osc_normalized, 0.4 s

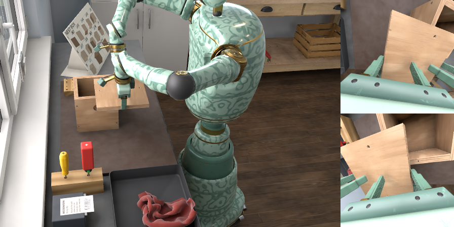R 460 -3 260, 0 31 -95, 5 -95 -31, 72. L 456 146 259, 1 -29 -96, 4 -96 29, 73. Base. Camera 558 1526 1215, -17 -78 -59, -98 17 6

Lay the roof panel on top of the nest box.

[0.261, -0.286, 0.003, 0.006, -0.002, 0.011, -0.27, 0.252, -0.281, -0.001, 0.000, -0.002, 0.012, -0.27, 0.000, 0.000, 0.000]
